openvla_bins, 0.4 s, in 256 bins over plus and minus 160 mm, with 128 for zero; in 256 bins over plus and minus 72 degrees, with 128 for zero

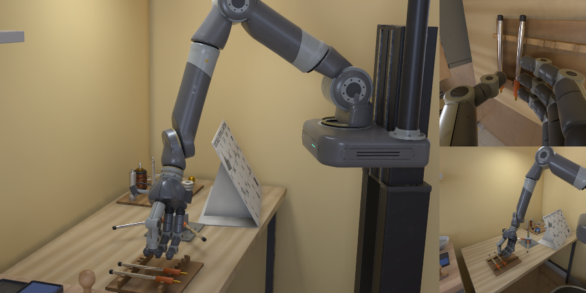R -156 249 1477, -17 93 -34, 23 37 90, 19, tips 0 -22 176, 30 20 178, 0 20 178, -30 20 178. Base. Camera 656, 2 -97 -22

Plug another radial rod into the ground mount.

128 135 127 128 128 128 32 128 128 128 128 128 128 128 128 128 128 128 128 128 128 128
